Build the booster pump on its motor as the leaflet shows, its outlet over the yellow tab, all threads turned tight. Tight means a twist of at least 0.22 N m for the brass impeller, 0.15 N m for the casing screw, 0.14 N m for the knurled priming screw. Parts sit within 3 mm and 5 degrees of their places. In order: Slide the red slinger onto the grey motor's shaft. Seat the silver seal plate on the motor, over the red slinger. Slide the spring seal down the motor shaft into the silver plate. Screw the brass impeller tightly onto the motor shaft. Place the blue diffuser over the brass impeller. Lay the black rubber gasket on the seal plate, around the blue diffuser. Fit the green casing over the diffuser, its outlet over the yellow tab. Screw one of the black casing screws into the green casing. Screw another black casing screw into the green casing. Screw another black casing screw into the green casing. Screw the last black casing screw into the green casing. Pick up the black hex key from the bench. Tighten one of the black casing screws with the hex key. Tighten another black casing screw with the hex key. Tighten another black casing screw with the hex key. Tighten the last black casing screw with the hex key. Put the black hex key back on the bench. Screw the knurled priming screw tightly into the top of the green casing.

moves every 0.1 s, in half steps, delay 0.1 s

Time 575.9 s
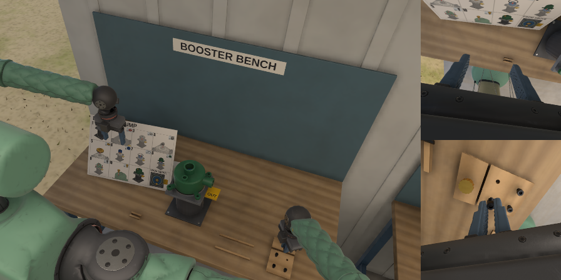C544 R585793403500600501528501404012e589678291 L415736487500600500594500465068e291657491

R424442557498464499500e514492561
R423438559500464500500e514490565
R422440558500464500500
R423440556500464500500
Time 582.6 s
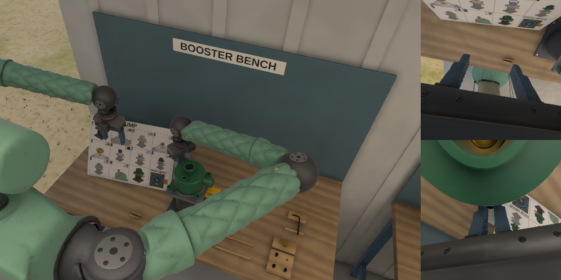C544 R483766483499600501411499454012e572678398 L415736487500600500594500465068e291657491

R505500493498616499500
R505500493497616501500e497514505
R505500493497618501500
R502500494495618497500
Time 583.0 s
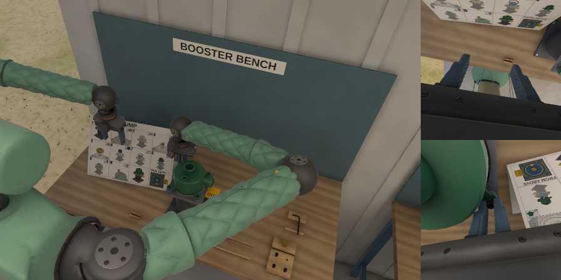C544 R483766483499600501406499533012e572680398 L415736487500600500594500465068e291657491

R502500494492616494500
R502500494490614493500e486510520
R502500494491616492500
R501500496494614488500
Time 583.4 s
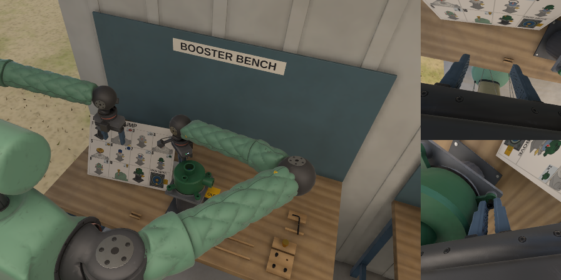C544 R483766483501600496462504592012e571682399 L415736487500600500593500465068e291657491

R501500496494608488500
R501500496496570492500
hold
hold
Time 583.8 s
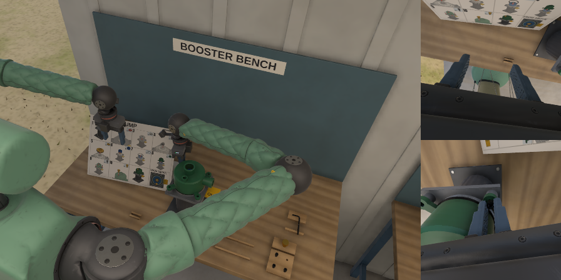C544 R483766483504600491522508597012e569684401 L415736487500600500593500465068e291657491

hold
R501500496500500500510
R501500496500500500506
hold
hold
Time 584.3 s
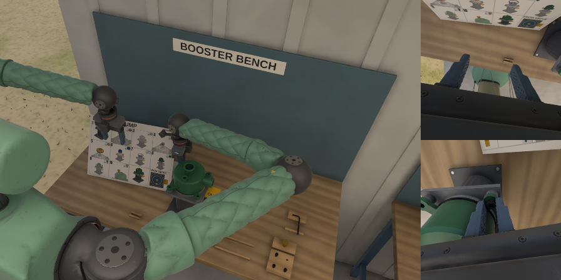C544 R483767483504600491523508597018e569684401 L415736487500600500594500465068e291657491

R501496498498476503500e492498512
R500496500495434507500
R501496498496404509500
R499498497498392511500e494498508
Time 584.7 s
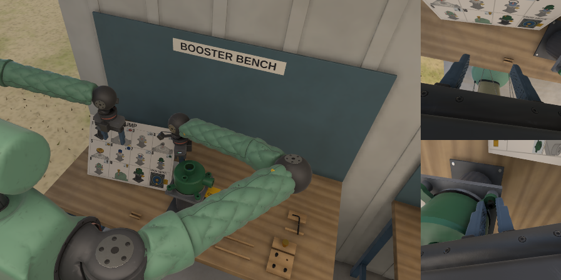C544 R483766483504599490493510599018e569683402 L415736487500600500594500465068e291657491

R499498497498388511500
R501496498496388509500
R501498498495390511500e493500510
R499498497495392511500
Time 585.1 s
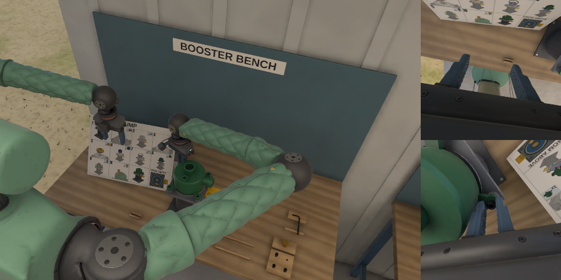C544 R483766483504599491422509562018e569682402 L415736487500600500594500465068e291657491

R499498497498390511500
R499496497498390511500e493496510
R501496498495390511500
R501496498495390511500
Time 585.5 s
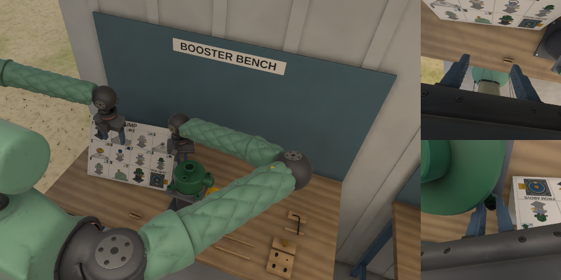C544 R483766483504599491401503488018e569680402 L415736487500600500594500465068e291657491

R499498497498390511500e495500507
R499498497498390511500
R499496497496392509500
R499498497495388511500e493500510
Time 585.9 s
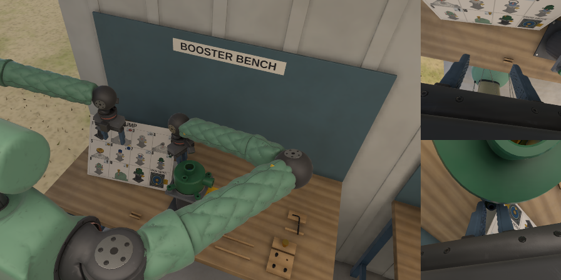C544 R483766483504599491439495421018e569679402 L415736487500600500594500465068e291656491

R501496498495388511500
R501496498495388511500
R499498497495388511500e493502510
R499498497497388512500
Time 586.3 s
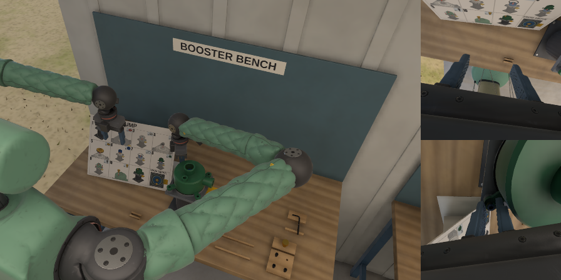C544 R483766483504599490516490402018e569678403 L415736487500600500594500465068e291656491

R499498497498390511500
R499496497496392509500e492498512
R499496497495388511500
R501496498495390511500
